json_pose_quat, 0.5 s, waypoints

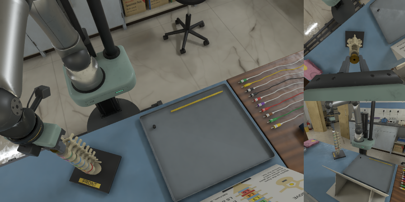R 462 -95 359, -1 0 -100, 52 86 0, 27. Base. Camera 732 115 904, -47 12 -87, 37 92 -7
{"arm": {"position": [0.462, -0.095, 0.359], "rotation": [0.003, -0.268, -0.964, 0.001], "gripper": 0.027}, "base": [0.000, 0.000, 0.000]}

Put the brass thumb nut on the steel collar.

{"arm": {"position": [0.462, -0.095, 0.343], "rotation": [0.002, -0.465, -0.885, -0.002], "gripper": 0.017}}
